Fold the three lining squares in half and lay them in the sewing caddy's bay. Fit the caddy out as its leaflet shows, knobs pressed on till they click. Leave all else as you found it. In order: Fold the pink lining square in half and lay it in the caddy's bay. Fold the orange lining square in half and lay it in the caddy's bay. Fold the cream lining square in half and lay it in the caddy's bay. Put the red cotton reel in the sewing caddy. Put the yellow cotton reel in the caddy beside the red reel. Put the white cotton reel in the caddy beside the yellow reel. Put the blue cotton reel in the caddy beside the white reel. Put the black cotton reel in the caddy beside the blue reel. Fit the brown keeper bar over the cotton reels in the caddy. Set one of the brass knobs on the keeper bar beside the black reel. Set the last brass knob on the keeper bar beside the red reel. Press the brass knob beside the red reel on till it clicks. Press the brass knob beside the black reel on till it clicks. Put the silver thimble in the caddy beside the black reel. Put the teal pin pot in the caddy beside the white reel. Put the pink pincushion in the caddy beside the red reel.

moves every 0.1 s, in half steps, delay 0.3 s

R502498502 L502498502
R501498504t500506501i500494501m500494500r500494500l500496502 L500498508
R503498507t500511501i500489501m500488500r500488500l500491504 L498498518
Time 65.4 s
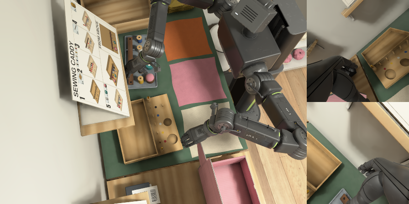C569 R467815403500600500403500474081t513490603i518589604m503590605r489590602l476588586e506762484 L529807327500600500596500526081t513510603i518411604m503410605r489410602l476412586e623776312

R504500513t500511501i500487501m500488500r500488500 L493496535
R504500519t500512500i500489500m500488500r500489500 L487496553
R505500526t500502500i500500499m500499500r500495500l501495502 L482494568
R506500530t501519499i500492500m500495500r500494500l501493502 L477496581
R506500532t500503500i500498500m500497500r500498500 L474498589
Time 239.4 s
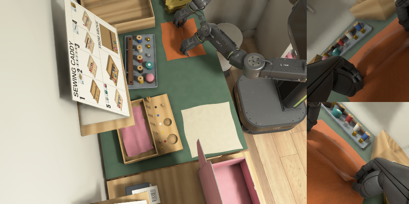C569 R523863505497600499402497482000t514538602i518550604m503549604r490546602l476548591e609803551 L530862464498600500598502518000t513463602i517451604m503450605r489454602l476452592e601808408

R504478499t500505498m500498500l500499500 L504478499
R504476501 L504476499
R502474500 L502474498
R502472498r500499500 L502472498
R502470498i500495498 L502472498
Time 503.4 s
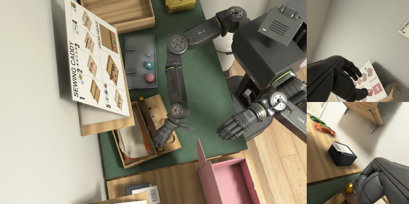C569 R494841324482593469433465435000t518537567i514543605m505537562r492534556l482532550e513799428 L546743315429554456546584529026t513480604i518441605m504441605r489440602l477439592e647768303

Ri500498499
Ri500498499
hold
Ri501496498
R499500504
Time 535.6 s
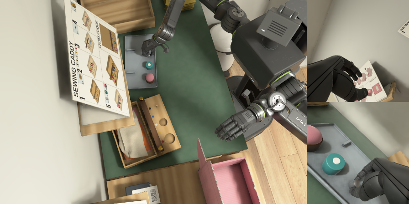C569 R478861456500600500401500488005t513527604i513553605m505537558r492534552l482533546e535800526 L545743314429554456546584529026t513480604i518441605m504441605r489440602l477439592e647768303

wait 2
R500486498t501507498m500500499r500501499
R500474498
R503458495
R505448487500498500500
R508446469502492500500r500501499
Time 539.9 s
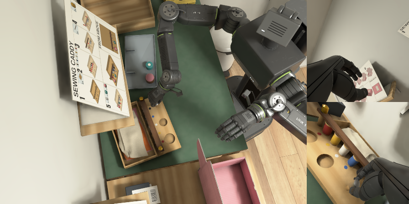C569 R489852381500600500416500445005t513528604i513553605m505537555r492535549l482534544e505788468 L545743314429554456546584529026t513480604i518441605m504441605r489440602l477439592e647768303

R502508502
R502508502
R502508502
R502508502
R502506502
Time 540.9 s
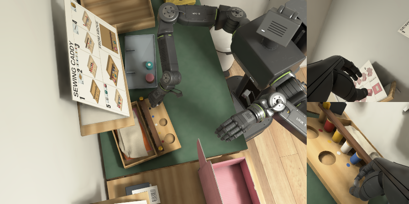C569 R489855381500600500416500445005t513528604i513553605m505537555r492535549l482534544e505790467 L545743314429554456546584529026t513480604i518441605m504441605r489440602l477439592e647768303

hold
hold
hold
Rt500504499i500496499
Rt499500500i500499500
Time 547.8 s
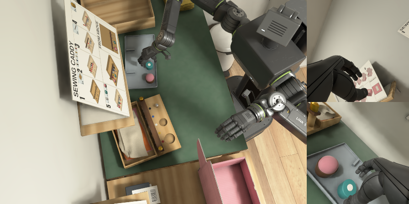C569 R479853440500600500402500480058t513504605i520575605m505575606r492534555l482533550e525795516 L545743314429554456546584529026t513480604i518441605m504441605r489440602l477439592e647768303

R502518500t500503500i500498500m500499500r500500501l500499500
R502516500t500505500m500498500r499500500l500500499
R500512500t500499499m500501500r500500501l500500501
R502510500t500501500
hold
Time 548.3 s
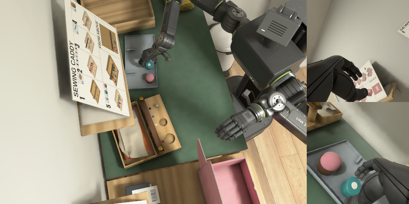C569 R479857440500600500402500481049t513507605i520569605m505570605r492534555l482533550e524796515 L545743314429554456546584529026t513480604i518441605m504441605r489440602l477439592e647768303

R502502500t500501500
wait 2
Rt500505500i500495500m500495500
hold
Rt500505500i500495500m500495500
Rt500504500i500495500m500495500
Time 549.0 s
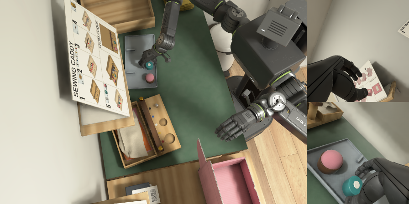C569 R479859440500600500402500481049t513508604i520570605m505570605r492534555l482533550e524796515 L545743314429554456546584529026t513480604i518441605m504441605r489440602l477439592e647768303

Rt500504500i500495500m500495500
Rt500504500i500495500m500495500
Rt500499500i501500500m500495500
Rt500504500i500499500m500499500
Rt501511498i500496499m500497499r500500498l501500498
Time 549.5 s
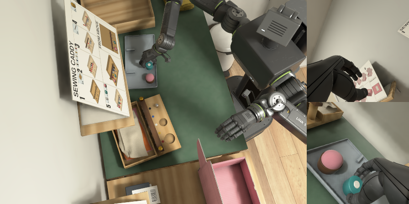C569 R479859440500600500402500481036t513514605i520562605m505562605r492534555l482533550e524796515 L545743314429554456546584529026t513480604i518441605m504441605r489440602l477439592e647768303

Rt501516497i499494499m500496498
Rt500511498i499495499m500496498r500500497
Rt500511498i499493499m500494498l500500498
Rm500493498r500500498
Rt501512498r500500498l500500498
Rr500500498l501500498
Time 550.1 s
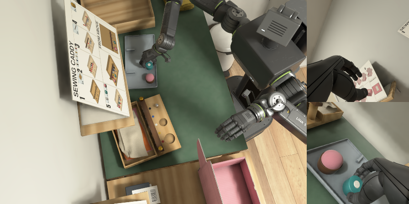C569 R479859440500600500402500481033t513516604i520562605m505562605r492534553l483533548e524796515 L545743314429554456546584529026t513480604i518441605m504441605r489440602l477439592e647768303

Rr500500498
Rt501513498r500500498l500501498
Ri499493499r500501498l500500498
R502496500t501514498l500500498
R502486500t501514497l500501499
R502474500i499492498m500493498r499501499
R502458498500498500500t501515497
R504446493500496500500l500501499
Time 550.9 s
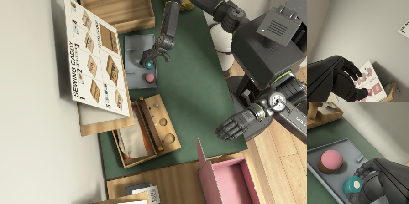C569 R479858440500600500402500481033t513516605i520561606m505561605r492534548l482534543e524796515 L545743314429554456546584529026t513480604i518441605m504441605r489440602l477439592e647768303

R510440469500490500500r500501499e492476490
R517440444500486500500t501516497m500492498e477468471
R524452421500480500500e465466452
R528468410500478500500e459472441
R529482406498476500500e459476432
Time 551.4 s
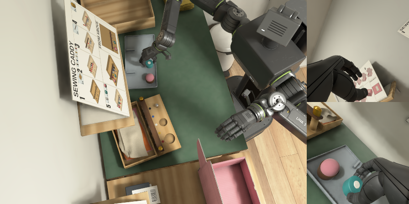C569 R480848436500600500403500477033t513515604i520561605m505561605r491536547l482535543e523793514 L545743315429554455546584529026t513480604i518441605m504441605r489440602l477439592e647768303

R527492406498476500500e460476427
R527496406498476500500e462480425
R526498403500474500500
R528498402500474500500
R526498401498474500500
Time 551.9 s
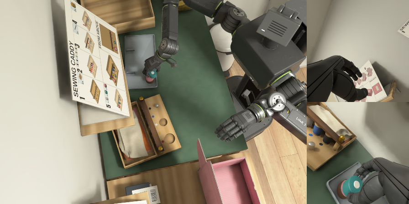C569 R485844416500600500408500461033t513515604i520561605m505561605r492536547l482535543e515787500 L545743314429554456546584529026t513480604i518441605m504441605r489440602l477439592e647768303

R526498401498474500500
R526500401498474500500
R524498403500476500500
R524500403498476500500e487492414
R522502402498476502500
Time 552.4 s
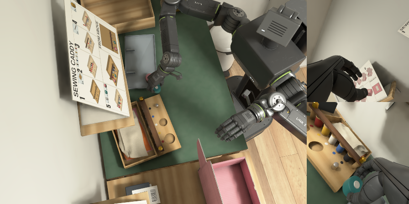C569 R490844395500600500417501445033t513515604i520561605m505561605r492536547l482535543e508785483 L545743314429554456546584529026t513480604i518441605m504441605r489440602l477439592e647768303

R522508402498476502500
R519514404500476502500
R519522408498478500500
R516528420498482500500
R513532433498486500500
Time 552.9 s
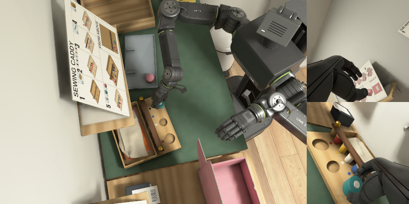C569 R494845374500600501428501431033t513515604i520561605m505561605r492536547l482535543e506784465 L545743314429554456546584529026t513480604i518441605m504441605r489440602l477439592e647768303

R510532453
R506528469500496502500
R503518484
hold
hold
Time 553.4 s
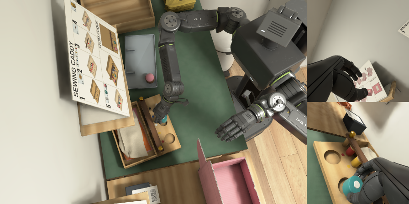C569 R497852361501600501434501425033t513515604i520561605m505561605r492536547l482535543e506789452 L545743314429554456546584529026t513480604i518441605m504441605r489440602l477439592e647768303

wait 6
R499500504
R499504504
R499506504
R502506502
R502506502
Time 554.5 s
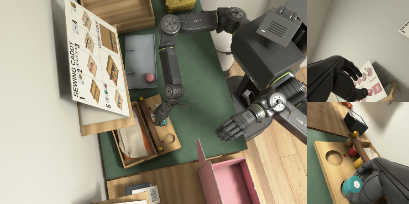C569 R497853360500600500435500424033t513515604i520561605m505561605r492536547l482535543e506790451 L545743314429554456546584529026t513480604i518441605m504441605r489440602l477439592e647768303

R502508502
R502508502
R500508502
R500506502
R502506502
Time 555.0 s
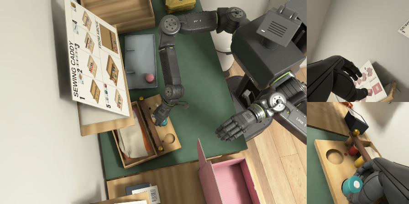C569 R497855360500600500435500424033t513515604i520561605m505561605r492536547l482535543e506791451 L545743314429554456546584529026t513480604i518441605m504441605r489440602l477439592e647768303

R502506502
R502508502
R502508502
R502508502
R502506502
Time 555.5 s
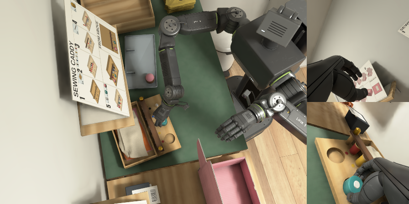C569 R497856360500600500435500424033t513515604i520561605m505561605r492536547l482535543e506792451 L545743314429554456546584529026t513480604i518441605m504441605r489440602l477439592e647768303

hold
hold
R500500502t501512498i500494499m500494499
Rt500504500i500498500m500498500
R502498502t500499500i500501500m500501500
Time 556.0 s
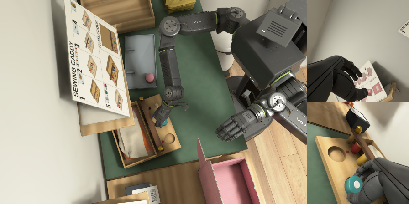C569 R497858360500600500435500424036t512514605i520562605m505562605r492536547l482535543e506792451 L545743314429554456546584529026t513480604i518441605m504441605r489440602l477439592e647768303

Rt500499500
Rt500499500i500502500m500502500
Rt500498500i500503500m500503500
Rt500495500i500506500m500506500r500499501l500499501
Rt500496500r500498503
Rt500498500r500499505l500498504
Rr500499504
R500496502l501499505
R500488502r500500502
R501474504r500500502l501500503
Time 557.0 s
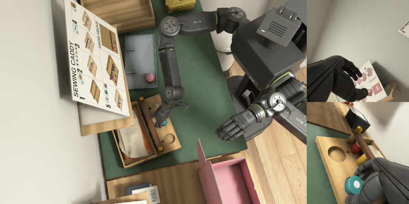C569 R497858360500600500435500424046t512509605i520568605m505568605r492534551l482534545e506792451 L545743314429554456546584529026t513480604i518441605m504441605r489440602l477439592e647768303

R502456511500502500500
R502446523498506500500t500498500i500503500m500504500r500500502l500500501
R499446547498512500500t500492500i500509500m500509500
R494454570498520500500t500492500
R486468589500526500500r500500501
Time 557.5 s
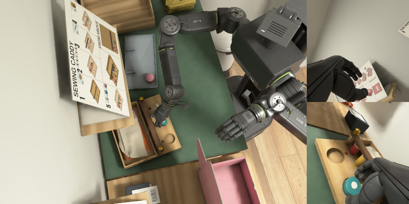C569 R497853361500600500434500425046t512510605i520568605m505569605r492534554l482533550e506789453 L545743314429554456546584529026t513480604i518441605m504441605r489440602l477439592e647768303

R480480598500532500500e501478578
R475488603502534500500e503486578
R472490607502534500500e506490581
R470492608502534500500
R470496610500534498500
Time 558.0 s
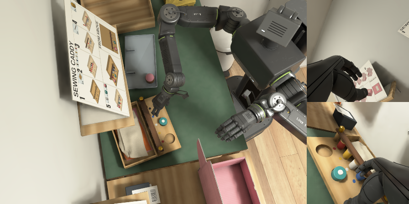C569 R494846376500600499423499436063t512502605i520577605m505577605r492534555l482533550e506784467 L545743314429554456546584529026t513480604i518441605m504441605r489440602l477439592e647768303

R470498610500532498500
R470502606500530500500
R469510604502524500500
R468518600502520500500
R470524590502514500500
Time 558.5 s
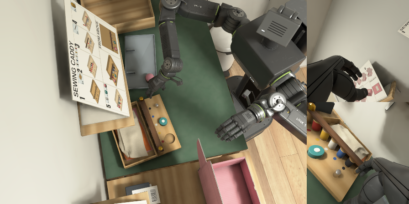C569 R488844398500600499410500456063t512501605i520577605m505577605r492534556l482533550e509785485 L545743314429554456546584529026t513480604i518441605m504441605r489440602l477439592e647768303

R472526578500512500500
R478522561500510500500
R485518544
R493510525
hold
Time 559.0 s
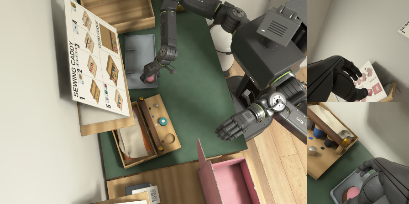C569 R482848417500600499405499468063t512501605i520577605m505577605r492534556l482533550e514790500 L545743314429554456546584529026t513480604i518441605m504441605r489440602l477439592e647768303

R499500504
Re499492496
hold
hold
hold
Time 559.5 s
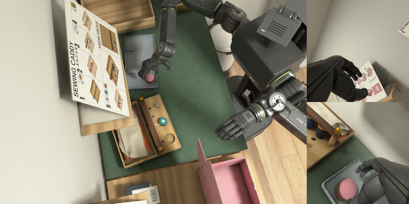C569 R480850421500600499405500470063t512501605i520577605m505577605r492534556l482533550e515791502 L545743314429554456546584529026t513480604i518441605m504441605r489440602l477439592e647768303

hold
R502500500t500501500i500499500m500499500
R502504500t501506500i499496500m500497500r500500499l500500499
R502508502t500501500i500499500m500499500r499500500l501500500
R502512502t500506500i500496500m500496500r500500499l500500499
R502514502t500498500i500501500m500501500r500500501l500500501
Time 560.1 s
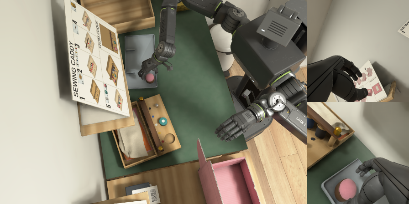C569 R480851421500600499405500470061t512503605i520576605m505576605r492534555l482533550e515790502 L545743314429554456546584529026t513480604i518441605m504441605r489440602l477439592e647768303

R502514500m500501500
R502512500500502500500m500501500
R502512500
R502514500
R502514500502500500500
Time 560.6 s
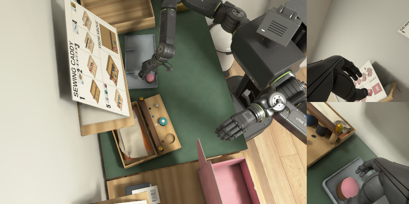C569 R480854421500600500405500470059t513503605i520575605m505576605r492534556l482533550e515791502 L545743314429554456546584529026t513480604i518441605m504441605r489440602l477439592e647768303

R502514500
R502514500
R502514502500500500500
R502512502
R502512502
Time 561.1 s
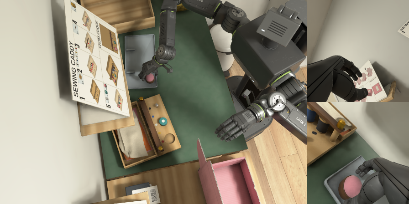C569 R480857421500600500404500471060t513503605i520575605m505575605r492534556l482533550e514792500 L545743314429554456546584529026t513480604i518441605m504441605r489440602l477439592e647768303

hold
hold
hold
hold
hold
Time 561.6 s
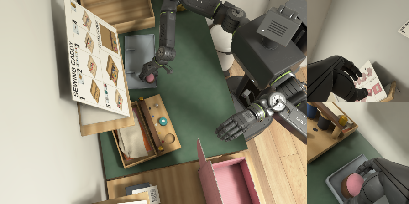C569 R480859421500600500404500471060t513503605i520575605m505575605r492534556l482533550e514793500 L545743314429554456546584529026t513480604i518441605m504441605r489440602l477439592e647768303

hold
R502500500
R502500498
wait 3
Ri500499500m500499500
Rt500504500i500495500m500495500
hold
Ri500495500m500495500
Rt500503500i500495500m500495500
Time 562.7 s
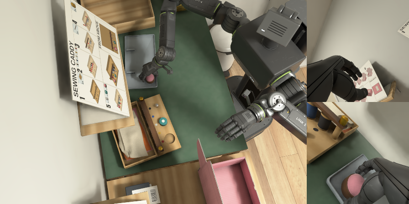C569 R480859421500600500404500471058t513503605i520574605m505574605r492534556l482533550e514793500 L545743314429554456546584529026t513480604i518441605m504441605r489440602l477439592e647768303

Rt500503500i500495500m500495500
Rt500504500i500495500m500495500
Ri500495500m500495500
Rt500499500i500499500m500499500
Rt500507500i500498500m500497499r500500499l500500499
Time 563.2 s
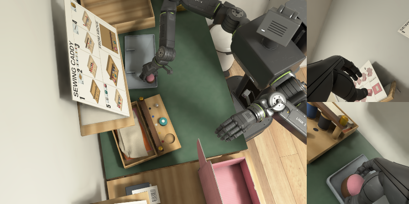C569 R480859421500600500404500471046t513508605i520566605m505567606r492534556l482533550e514793500 L545743314429554456546584529026t513480604i518441605m504441605r489440602l477439592e647768303

Rt501514498i500495499m500495498r500500497l501500498
Rt501519498i499493499m500493498
Rt501517498m500492498l501500498
Rt501517498i499490499m500490498r500500498l501500498
Rr500500498
Rr500500498l500500498
hold
Rt501518497r500500498l500500498
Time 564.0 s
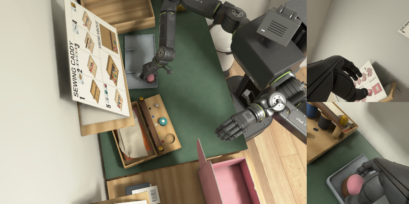C569 R480859421500600500404500471043t513509605i520565605m505565605r492534552l483533547e514793500 L545743314429554456546584529026t513480604i518441605m504441605r489440602l477439592e647768303

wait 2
R502486500r500501498l500501498
R502472500
R502456498
R506446491500496500500
R517442467500490500500r500501499l500501499
R528446440500486500500
